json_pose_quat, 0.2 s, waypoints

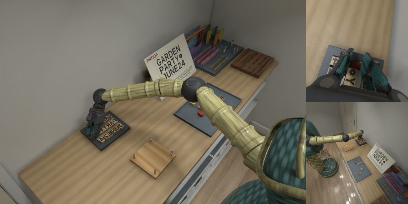R 955 -16 62, -1 43 -91, 100 3 0, 31. Base. Camera 124 343 1149, 50 -50 -71, -70 -71 1
{"arm": {"position": [0.955, -0.016, 0.062], "rotation": [0.156, -0.681, -0.699, -0.152], "gripper": 0.031}, "base": [0.000, 0.000, 0.000]}

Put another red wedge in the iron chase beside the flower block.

{"arm": {"position": [0.955, -0.017, 0.057], "rotation": [0.156, -0.681, -0.699, -0.151], "gripper": 0.023}}
